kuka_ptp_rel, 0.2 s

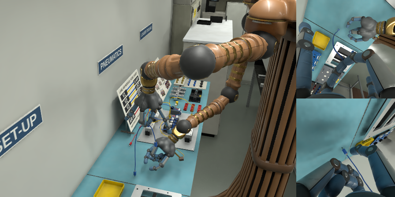R joints -5 5 -51 81 -11 -37 20, 536 278 73, 55 52 -66, 47 45 76, 0, tips 0 31 136, 30 0 179, 0 -22 87, -30 0 179. L joints 65 95 -113 123 -99 68 -45, 537 328 358, -1 0 -100, -24 -97 0, 0, tips 0 7 163, 123 0 175, 0 -8 162, -115 0 177. Torso joints 656. Base. Camera 253 1447 1071, 22 -87 -44, -97 -26 2

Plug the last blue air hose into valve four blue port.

R: PTP_REL {A1 -2.65, A2 3.99, A3 0.14, A4 -5.97, A5 -1.13, A6 4.10, A7 5.22}
L: PTP_REL {A1 0.07, A2 0.05, A3 0.01, A4 0.18, A5 -0.07, A6 -0.01, A7 0.12}
